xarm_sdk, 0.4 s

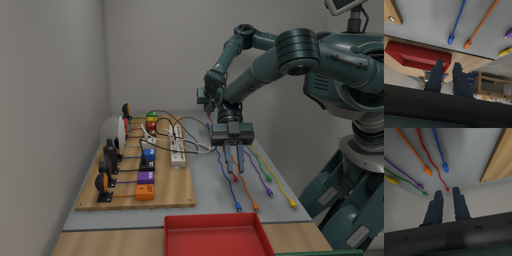R 459 -285 90, 6 -71 -70, 100 8 0, 18. L 411 317 91, -6 70 -71, -100 -9 0, 18. Base. Camera 514 1242 494, 1 -95 -30, -100 -1 0
right.set_servo_cartesian([458.8, -285.0, 90.0, 179.7, 45.3, 94.4])
right.set_gripper_position(141)
left.set_servo_cartesian([410.8, 316.6, 91.2, 179.8, 45.0, -85.1])
left.set_gripper_position(141)
base.move(0.0, 0.0, 0.0)

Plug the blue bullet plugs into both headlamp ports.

right.set_servo_cartesian([462.0, -307.4, 63.3, 179.7, 45.2, 94.4])
left.set_servo_cartesian([408.1, 338.2, 63.8, 179.8, 44.9, -85.0])
